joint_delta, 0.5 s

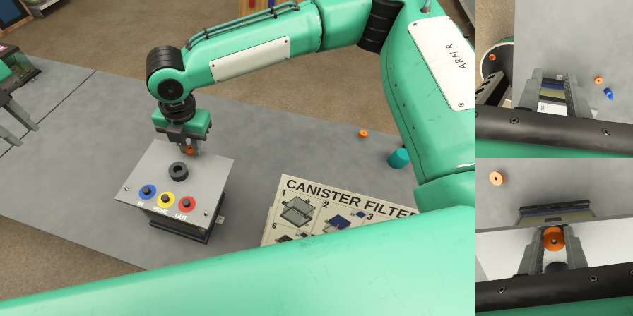R joints 99 14 -101 108 96 -79 117, 465 37 195, -1 0 -100, -42 -91 1, 25. L joints 112 67 -97 120 -76 97 -65, 471 331 317, -1 0 -100, 88 -48 -1, 28. Torso joints 656. Base. Camera 125 -12 635, 55 -11 -83, -19 -98 0

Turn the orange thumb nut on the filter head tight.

R500499500499501500526513 B500500500
